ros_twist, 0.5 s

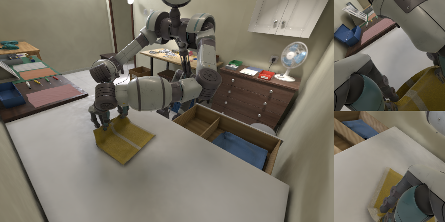R 682 110 228, -1 -2 -100, -8 100 -2, 0, tips 20 43 153, 34 60 154, 5 62 154. L 818 123 230, 1 -1 -100, -9 100 -2, 0, tips 22 -40 153, 33 -60 154, 6 -58 153. Base. Camera 1072 745 736, -65 -52 -55, -65 75 5

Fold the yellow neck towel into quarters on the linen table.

right_twist: {linear: {x: -0.005, y: 0.071, z: 0.046}, angular: {x: -0.12, y: -0.01, z: 0.00}}
right_gripper: {position: 0.000}
right_thumb: {thumb_x: 0.000, thumb_y: 0.000, thumb_z: 0.000}
right_index: {index_x: 0.000, index_y: 0.000, index_z: 0.000}
right_middle: {middle_x: 0.000, middle_y: 0.000, middle_z: 0.000}
left_twist: {linear: {x: -0.006, y: 0.069, z: 0.045}, angular: {x: -0.12, y: 0.00, z: -0.01}}
left_gripper: {position: 0.000}
left_thumb: {thumb_x: 0.000, thumb_y: 0.000, thumb_z: 0.000}
left_index: {index_x: 0.000, index_y: 0.000, index_z: 0.000}
left_middle: {middle_x: 0.000, middle_y: 0.000, middle_z: 0.000}
cmd_vel: {linear: {x: 0.000, y: 0.000}, angular: {z: 0.000}}
